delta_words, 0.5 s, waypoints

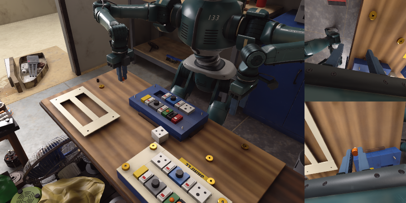R -136 551 892, 0 100 0, 73 0 69, 14. L 310 540 661, -1 100 0, -73 -1 -69, 56. Base. Camera 672, 0 61 79, 100 0 0

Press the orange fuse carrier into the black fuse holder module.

R right 97 near 85 tipaway 0 close 14 L right 53 up 5 near 9 tipnear 1 tipright 1 B500500500
